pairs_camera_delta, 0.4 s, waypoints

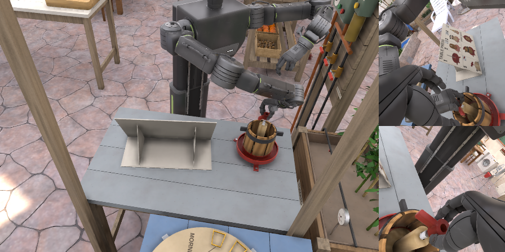R 336 -46 1277, -3 72 69, -44 -63 64, 19, tips 13 24 105, 20 54 105, 5 56 105, -9 36 47, -18 35 43. L 399 -232 1214, -3 72 69, 89 -30 35, 52, tips 13 -6 105, 20 -71 105, 6 -71 105, -8 -34 56, -18 -33 50. Base. Camera 1837, 3 -72 -69

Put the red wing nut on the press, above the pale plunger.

R: position x=-2 y=+0 z=+0 grip=-14 thumb thumb_x=+2 thumb_y=+18 thumb_z=-5 index index_x=-2 index_y=-7 index_z=-2 middle middle_x=+0 middle_y=-10 middle_z=-4 ring ring_x=+0 ring_y=+0 ring_z=+0 little little_x=+1 little_y=-2 little_z=+2 | L: position x=+0 y=+0 z=-1 rotation rx=+0.0 ry=+0.2 rz=-0.2 grip=-1 thumb thumb_x=+0 thumb_y=+1 thumb_z=+0 index index_x=+0 index_y=+0 index_z=+0 middle middle_x=+0 middle_y=+0 middle_z=+0 ring ring_x=+0 ring_y=+0 ring_z=-1 little little_x=+0 little_y=+0 little_z=+0 | base forward=+0 left=+0 turn_left=+0.0
